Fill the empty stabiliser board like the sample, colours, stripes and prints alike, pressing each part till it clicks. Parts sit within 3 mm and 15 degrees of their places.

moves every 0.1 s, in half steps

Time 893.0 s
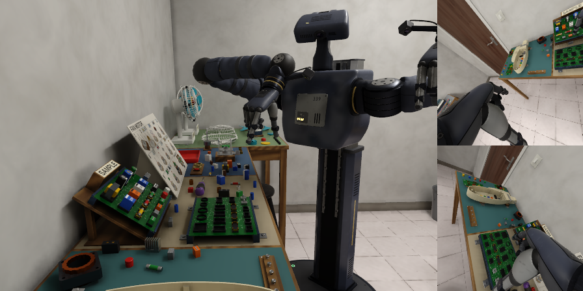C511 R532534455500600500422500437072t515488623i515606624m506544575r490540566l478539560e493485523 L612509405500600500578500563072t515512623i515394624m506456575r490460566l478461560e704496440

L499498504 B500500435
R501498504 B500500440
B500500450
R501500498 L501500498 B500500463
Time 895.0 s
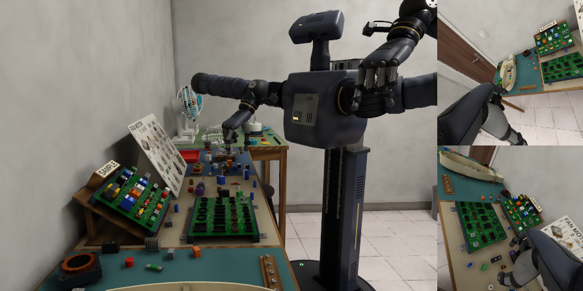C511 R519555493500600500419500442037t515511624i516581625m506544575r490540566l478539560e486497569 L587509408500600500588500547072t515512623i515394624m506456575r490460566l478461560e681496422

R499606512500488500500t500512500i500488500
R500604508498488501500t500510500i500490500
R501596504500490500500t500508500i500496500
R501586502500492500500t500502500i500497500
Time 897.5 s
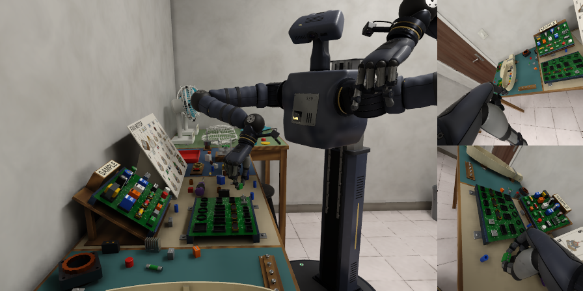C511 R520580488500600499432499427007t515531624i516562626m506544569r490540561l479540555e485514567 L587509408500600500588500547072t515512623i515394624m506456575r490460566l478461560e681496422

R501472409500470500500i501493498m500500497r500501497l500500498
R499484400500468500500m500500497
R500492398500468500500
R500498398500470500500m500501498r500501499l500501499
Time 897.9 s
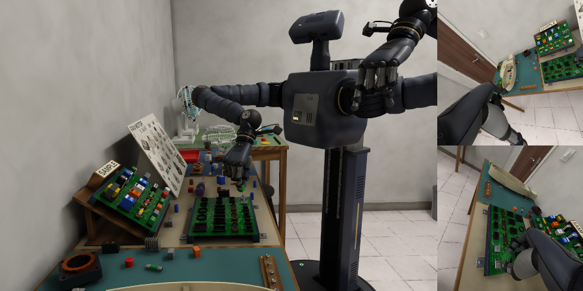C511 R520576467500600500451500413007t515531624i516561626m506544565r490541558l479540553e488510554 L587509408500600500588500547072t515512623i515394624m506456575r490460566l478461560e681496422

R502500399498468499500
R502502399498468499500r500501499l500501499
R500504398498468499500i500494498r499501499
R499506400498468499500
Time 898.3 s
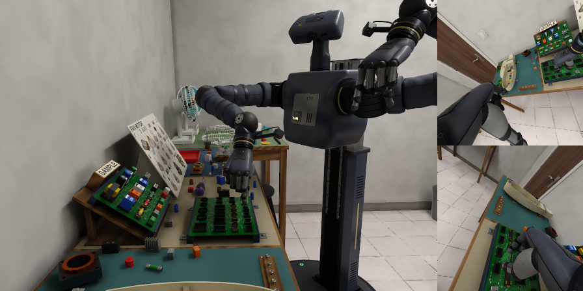C511 R521576444500600500474500403008t515531624i516562626m506545564r490542557l478541552e493510539 L587509408500600500588500547072t515512623i515394624m506456575r490460566l478461560e681496422

R501508402500470500500e538528434
R501510417500476500500e536550446
R500514435498480499500e533558457
R499518458498484499500e527548472
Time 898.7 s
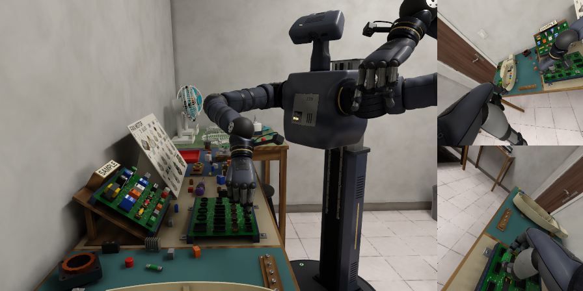C511 R521578425501600501493501400008t515531624i515562626m506545564r490542557l478541552e502519526 L587509407500600500588500547072t515512623i515394624m506456575r490460566l478461560e681497422

R498518477499490502500
R499512489499496502500
hold
hold
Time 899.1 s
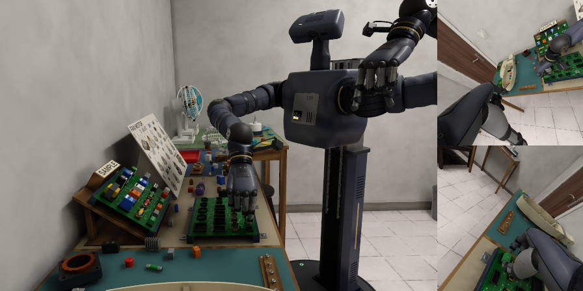C511 R521580422500600500498500400008t515531624i515562626m506545564r490542557l478541552e505522524 L587509408500600500588500547072t515512623i515394624m506456575r490460566l478461560e681496422

hold
R499504502498508499500t501510498i502490497m500499501r500500501l500500501
R500508500498516499500t502521493i504479492m500499502
R500508500t504532486i506469485m500500501
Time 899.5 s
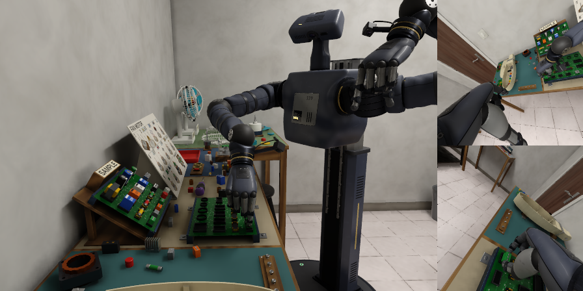C511 R521582422500600499491499400006t515532624i517561625m506544565r490542558l478541553e504523524 L587509408500600500588500547072t515512623i515394624m506456575r490460566l478461560e681496422

R502508501t504534484i506466482m500500499r500501499l501500499
R500514500t504534484i506465482
R499520502500496500500m500500498e502520501
R499520504500490500500r500501499e503536505
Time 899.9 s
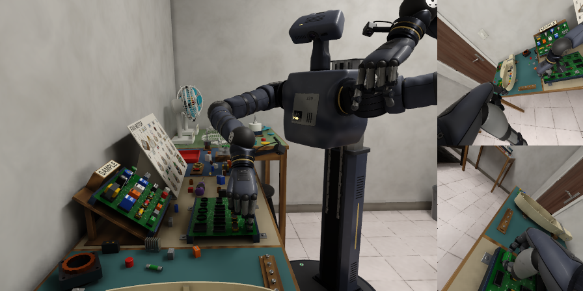C511 R522583421500600499493499400005t515533624i516561625m507544564r490543557l479541552e505524524 L588509408500600500588500547072t515512623i515394624m506456575r490460566l478461560e681496422

R497522503502484501500t505533484
R497530503502482501500
R499536504502484501500
R497534503502490501500
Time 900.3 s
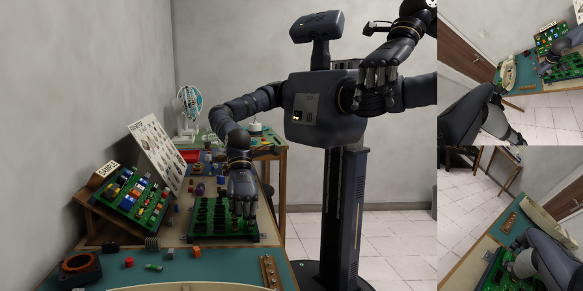C511 R521584422500600498505498400005t516533623i515561625m507545563r490543556l479541551e505528524 L588509408500600500588500547072t515512623i515394624m506456575r490460566l478461560e681496422

R497532503
hold
hold
R499512502504506499500
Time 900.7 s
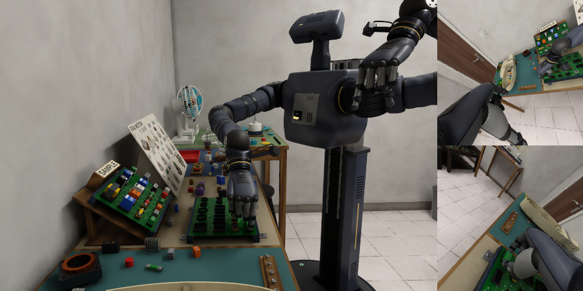C511 R521584422500600497505497400005t516533623i515561625m507545563r490543556l479541551e505528525 L588509408500600500588500547072t515512623i515394624m506456575r490460566l478461560e681496422

R500498500504512499500t502526490i505473488
R500498500504510499500t501509497i502490497
R499498502502508499500t501500500i500501500
R501494502t500498500i499502500
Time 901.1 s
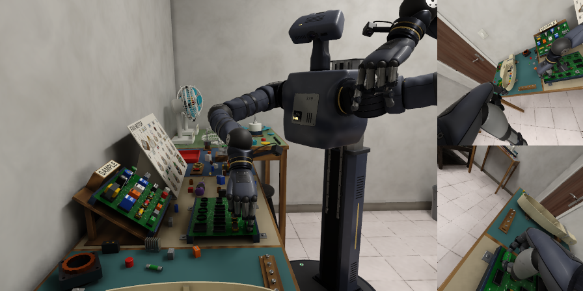C511 R521584422500600500498500400008t515532624i516564626m507545563r490543556l479541551e505527524 L587509408500600500588500547072t515512623i515394624m506456575r490460566l478461560e681496422

R502490501t500497500i499503500
R500484500t500496500i499503500
R500476500t500496500i500503499m500501503r500498504l500499502
R499462502m500499504r500499504l500498506
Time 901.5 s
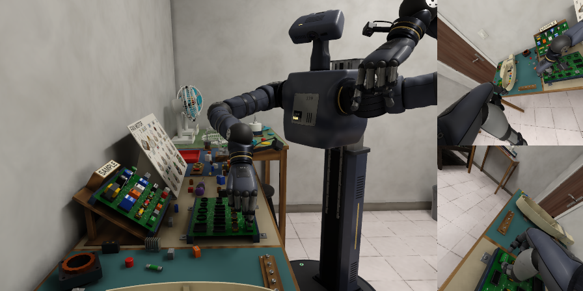C511 R521580422500600500498500400014t515527624i515567625m507545565r490542558l478541553e504525524 L587509408500600500588500547072t515512623i515394624m506456575r490460566l478461560e681496422

R499450502m500499508r500499504
R500440500m500500505l500499502
R500436500m500501504r500500502l501500502
R500434500m500500502r500500502
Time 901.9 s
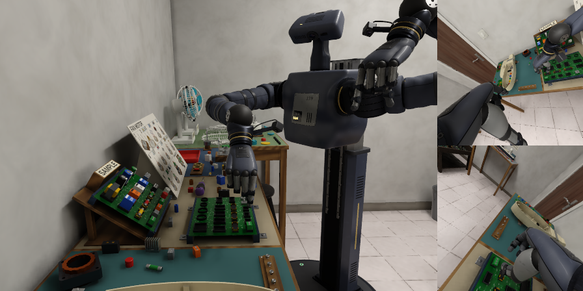C511 R521568422500600500498500400015t515527624i515568625m507544571r490542561l478539557e503518524 L587509408500600500588500547072t515512623i515394624m506456575r490460566l478461560e681496422

R500438500m500500502
R500464500m500500502r500500502l500500502
R500488500
Rm500500502r500500502
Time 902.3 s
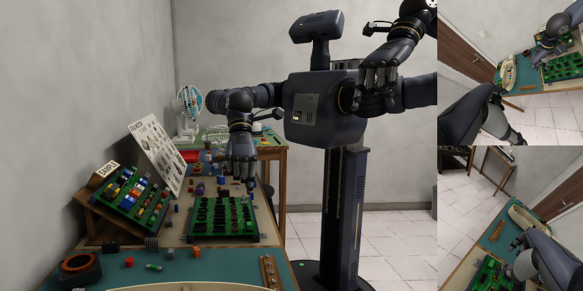C511 R521559422500600500498500400014t515527624i515568625m507544573r490542564l478539559e503514524 L587509408500600500588500547072t515512623i515394624m506456575r490460566l478461560e681496422

Rr500499501
R505500505498500501500r500499501
R524488526485500502500
R546472549473500501500r500499501e456508566
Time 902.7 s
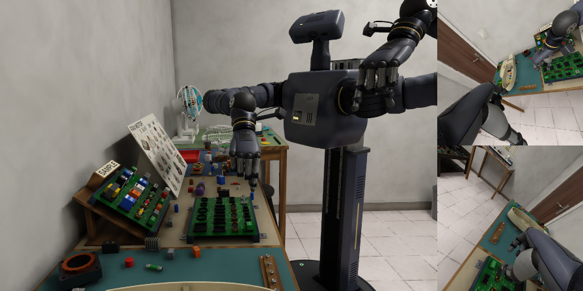C511 R525557425499600492498492400014t515527624i515568625m507544574r490541565l478539560e500513527 L587509407500600500588500547072t515512623i515394624m506456575r490460566l478461560e681496422

R557466562467500499500
R554470559469500499500
R534482535481500501500
R514496510
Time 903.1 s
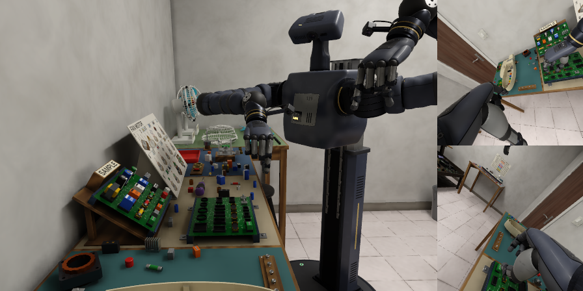C511 R534552434499596473497473404014t515527624i515568625m507544574r490540566l478539560e493516540 L587509408500600500588500547072t515512623i515394624m506456575r490460566l478461560e681496422

hold
hold
hold
R501498502499500498500
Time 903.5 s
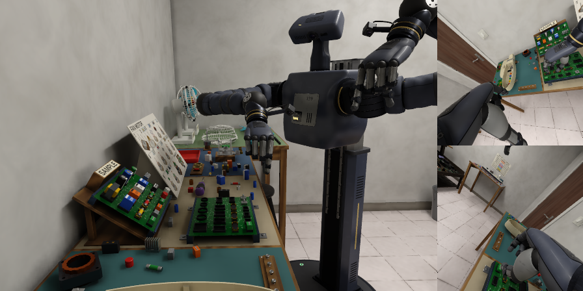C511 R534552434500596474497474404014t515527624i515568625m507544574r490540566l478539560e493516540 L587509408500600500588500547072t515512623i515394624m506456575r490460566l478461560e681496422

R505498504500500492500
R509500505502502486500e499498502
R515500506504504480500e496492507
R522498510503506474500e496492507
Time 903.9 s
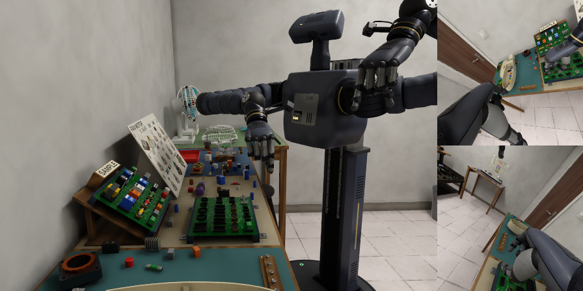C511 R537552435509596475493475403014t515527624i515568625m507544574r490540566l478539560e493516541 L587509408500600500588500547072t515512623i515394624m506456575r490460566l478461560e681496422

R527496514505508466500e495494509
R531494515506508458500e495490511
R535490516507510452500e494492513
R536484519511514447500e494490513
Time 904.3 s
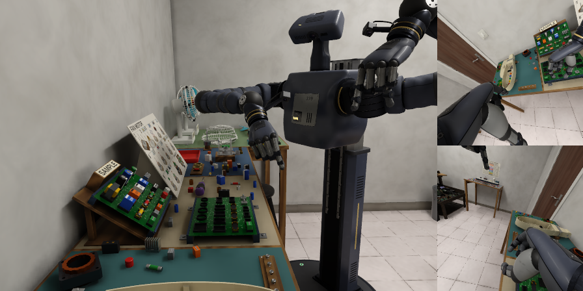C511 R546550439541589478478486403014t515527624i515568625m507544574r490540566l478539560e492514543 L587509408500600500588500547072t515512623i515394624m506456575r490460566l478461560e681496422

R538478521513516441500e493488517
R538472521514518435500e490484520
R536464521518522428500e490486520
R530456519522526423500e491486523
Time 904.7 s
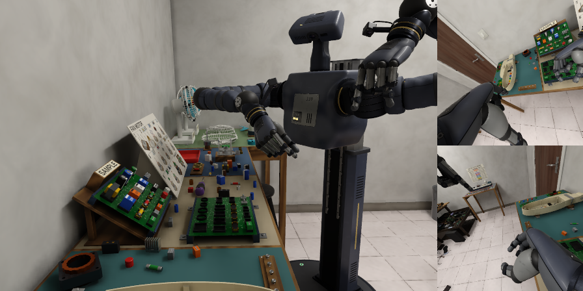C511 R555541444577560479463515408014t515527624i515568625m507544574r490540566l478539560e490511547 L587509408500600500588500547072t515512623i515394624m506456575r490460566l478461560e681497422

R523448515523528419500e493484525 Le500498500
R515444513527530414500e492482527
R504440509532534411500e492486529
R490436505535536408500e494482527
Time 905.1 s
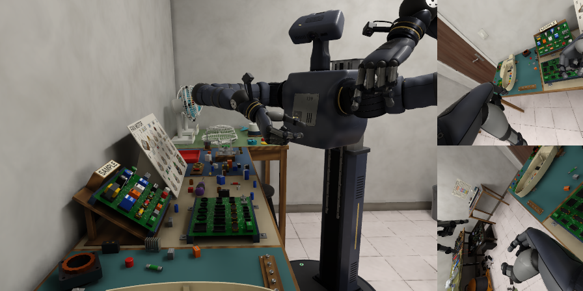C511 R558527445593507464467559427014t515527624i515568625m507544574r490540566l478539560e488507553 L587509408500600500588500547072t515512623i515394624m506456575r490460566l478461560e681496422

R479438502536538402500e494484529
R465442498537538400500e493488533
R449448496537540398500e496484530
R437460496540542395500
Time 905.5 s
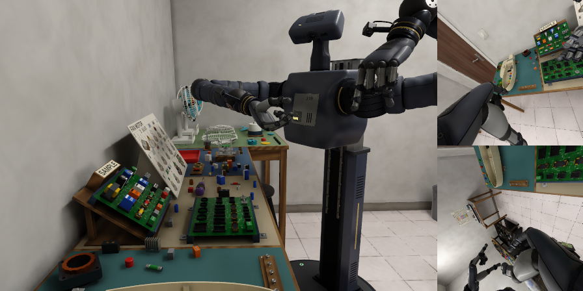C511 R548512444562459433508588454014t515527624i515568625m507544574r490540566l478539560e487503560 L587509408500600500588500547072t515512623i515394624m506456575r490460566l478461560e681496422

R428470498540544395500
R421482500539544393500
R415498505537546392500
R413512513535548393500
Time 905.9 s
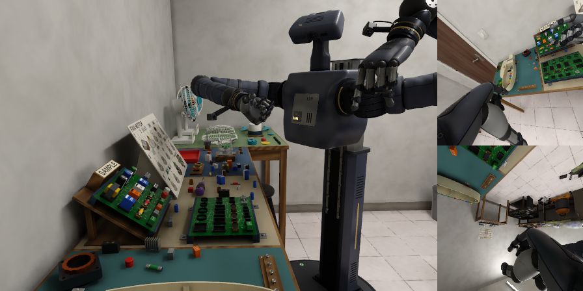C511 R527510443496460409564570466014t515527624i515568625m507544574r490540566l478539560e486499568 L587509408500600500588500547072t515512623i515394624m506456575r490460566l478461560e681497422

R413524521534550395500
R419536529532550395500
R425544537529550398500
R435552544526552401500e503484532
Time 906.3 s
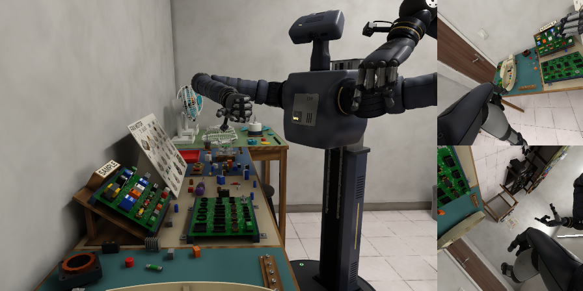C511 R507520450445508417583518447014t515527624i515568625m507544574r490540566l478539560e486497575 L587509408500600500588500547072t515512623i515394624m506456575r490460566l478461560e681497422

R444556551524554407500
R457556556523554411500
R468556560522554417500e504486528
R476556562520554423500e505484524
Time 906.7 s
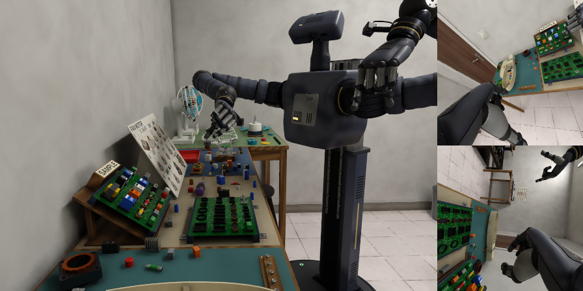C511 R498533462439555444559484421014t515527624i515568625m507544574r490540566l478539560e487494582 L587509408500600500588500547072t515512623i515394624m506456575r490460566l478461560e681497422

R484552562518552428500e505488524
R495548561517550434500e506490523
R502542559517550440500e505490520
R505536555517546447500e505490518
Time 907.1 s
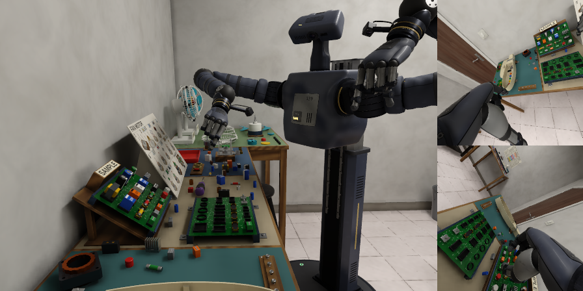C511 R497547479464590478507479403014t515527624i515568625m507544574r490540566l478539560e488492588 L587509408500600500588500547072t515512623i515394624m506456575r490460566l478461560e681496422

R509530550515542454500e504494516
R512526545513538460500e504494514
R511522541512532466500e505494512
R509516534512528472500e503494511
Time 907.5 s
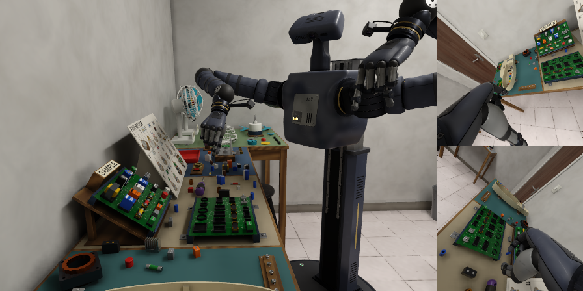C511 R501553489488599494475491404014t515527624i515568625m507544574r490540566l478539560e489491592 L587509408500600500588500547072t515512623i515394624m506456575r490460566l478461560e681497422

R511512528510522478500e502496507
R510510522507516483500e502498507
R506508514505512489500e501498504
R502504509504508493500e501496504
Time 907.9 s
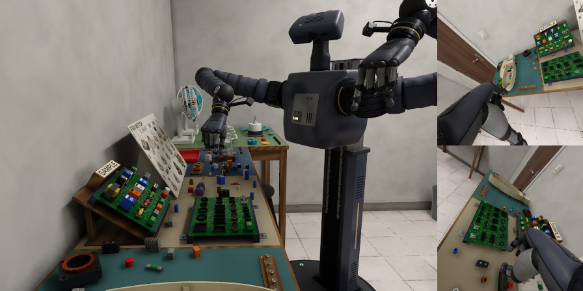C511 R503555494499600499464499407014t515527624i515568625m507544574r490540566l478539560e489490593 L587509408500600500588500547072t515512623i515394624m506456575r490460566l478461560e681497422

hold
R500498500500500500500
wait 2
R500500500
R497500503500502500500
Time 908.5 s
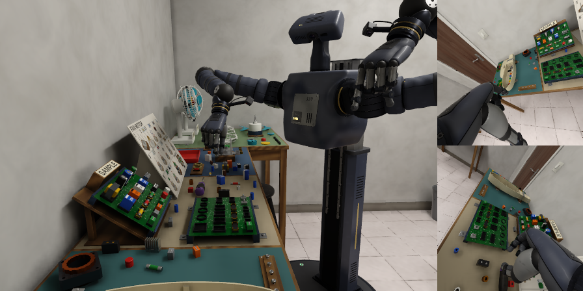C511 R503555494500600500462500407014t515527624i515568625m507544574r490540566l478539560e490490593 L587509408500600500588500547072t515512623i515394624m506456575r490460566l478461560e681497422

R491502508499508498500e499514512
R484504518496516493500e501526527
R475506530495526488500e503534540
R463506543496536486500e507542554
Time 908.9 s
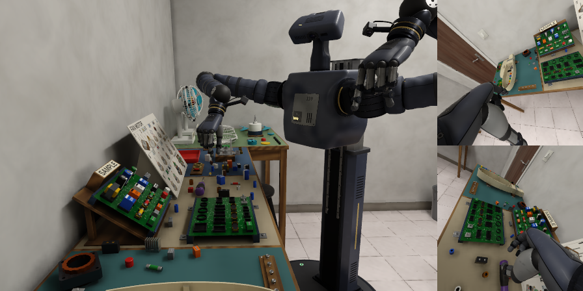C511 R498555499506600497448501414014t515527624i515568625m507544574r490540566l478539560e490495599 L587509408500600500588500547072t515512623i515394624m506456575r490460566l478461560e681497422

R454510558496544484500e513552562
R448516574497552482500e523558573
R443520592497560482500e535556583
R442524610498566485500e547546584
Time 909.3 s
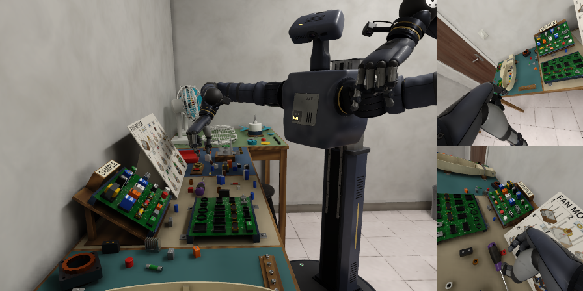C511 R487559517517598489418508444014t515527624i515568625m507544574r490540566l478539560e495507615 L587509408500600500588500547072t515512623i515394624m506456575r490460566l478461560e681496422

R443526627502570486500e556538589
R449526643505574489500e567532586 Le497502497
R456522654509576492500e576520582
R466518663512574495500e581506573
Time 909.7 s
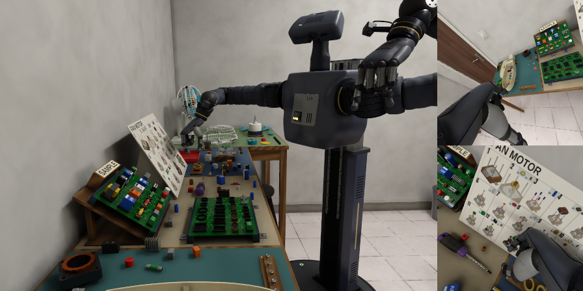C511 R475564549516597483401516498014t515527624i515568625m507544574r490540566l478539560e510513635 L587509408500600500588500547072t515512623i515394624m506456575r490460566l478461560e681497422

R479510667515572498500 Le501496502
R490500659518568501500
R499492648519562505500
R506486631519554507500e563472533 Le499500502
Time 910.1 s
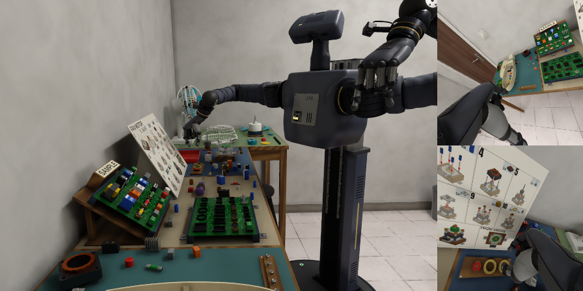C511 R473564580508599488410512543014t515527624i515568625m507544574r490540566l478539560e528510648 L587509408500600500588500547072t515512623i515394624m506456575r490460566l478461560e681496422

R510480611519544507500e554464524
R511478593519536505500
R509480565513526506500
R506488537507514504500
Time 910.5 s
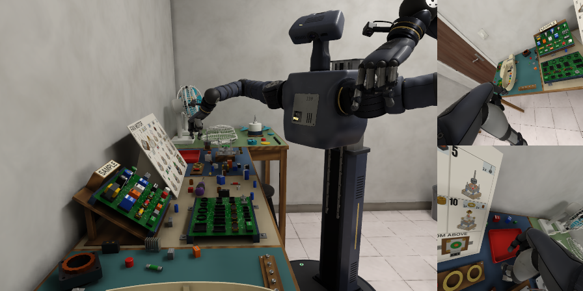C511 R475560602500600499426501568014t515527624i515568625m507544574r490540566l478539560e538504653 L587509408500600500588500547072t515512623i515394624m506456575r490460566l478461560e681496422

R502496515504506501500
hold
hold
hold
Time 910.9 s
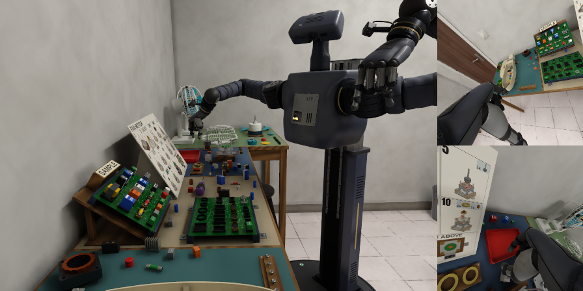C511 R475560603500600500427500569014t515527624i515568625m507544574r490540566l478539560e539504653 L587509408500600500588500547072t515512623i515394624m506456575r490460566l478461560e681496422

R480500503495500505500
R456500508489500509500i500499501
R432500512485500515500t500507499i501494499m500500499r500500499l500500499
R415502513482500520500t500500501i500499500m499500500r500501500l501500500
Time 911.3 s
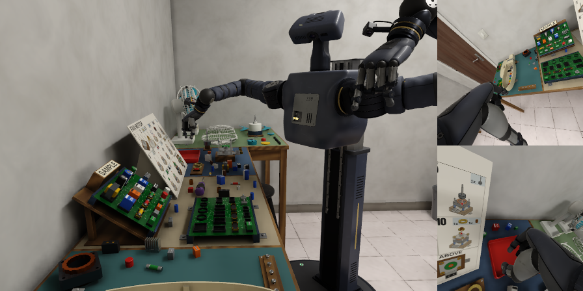C511 R463560604491599491427500569010t515530624i516565625m507544574r490540566l478539559e539504653 L587509408500600500588500547072t515512623i515394624m506456575r490460566l478461560e681496422

R408510515479500521500t500508499i501491498m500500499r500500499l501500499
R408522517477500523500t499497501i499502501m500500501r500500501l500500501
R418546516477500523500
R437570511477500523500t500495501
